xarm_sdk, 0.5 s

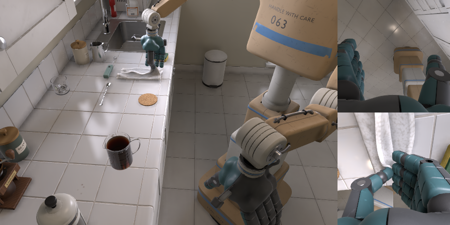R 268 -630 75, -1 0 -100, -80 -60 1, 0, tips 0 -15 181, 43 7 184, 14 7 184, -14 7 184, -43 7 184. L 653 241 181, 0 0 -100, 0 -100 0, 156, tips 0 97 180, 43 -93 183, 14 -93 183, -14 -93 183, -43 -93 183. Camera 999 372 817, -48 -57 -67, -76 65 0
right.set_servo_cartesian([268.4, -629.6, 74.7, 179.7, 0.5, -53.0])
right.set_gripper_position(0)
right.move_thumb(0.0, -14.7, 180.5)
right.move_index(42.7, 7.1, 183.5)
right.move_middle(14.2, 7.1, 183.6)
right.move_ring(-14.2, 7.1, 183.6)
right.move_little(-42.7, 7.0, 183.5)
left.set_servo_cartesian([652.5, 240.9, 181.4, -179.9, 0.1, 0.0])
left.set_gripper_position(850)
left.move_thumb(0.0, 96.6, 180.2)
left.move_index(42.7, -93.4, 183.4)
left.move_middle(14.2, -93.4, 183.4)
left.move_ring(-14.2, -93.4, 183.4)
left.move_little(-42.7, -93.4, 183.4)

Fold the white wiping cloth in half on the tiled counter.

right.set_servo_cartesian([248.7, -637.7, 53.1, 179.7, 0.7, -54.7])
right.move_thumb(0.0, 10.9, 167.3)
right.move_index(42.7, -3.3, 178.9)
right.move_middle(14.2, -4.3, 178.9)
right.move_ring(-14.2, -4.3, 178.9)
right.move_little(-42.7, -3.3, 178.9)
left.set_servo_cartesian([652.7, 241.1, 181.3, -179.9, 0.2, 0.0])
